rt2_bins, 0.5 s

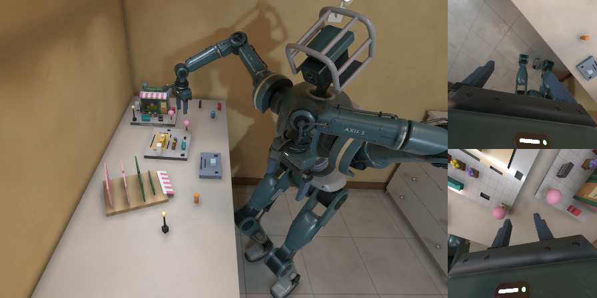R 291 -600 902, 0 0 -100, 17 -99 0, 46. L 359 211 1110, 0 0 -100, 0 -100 0, 110. Base. Camera 822 569 1624, -46 -65 -60, -85 53 7

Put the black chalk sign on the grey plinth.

0 64 70 120 128 128 57 148 128 128 128 128 128 128 0 128 128 128
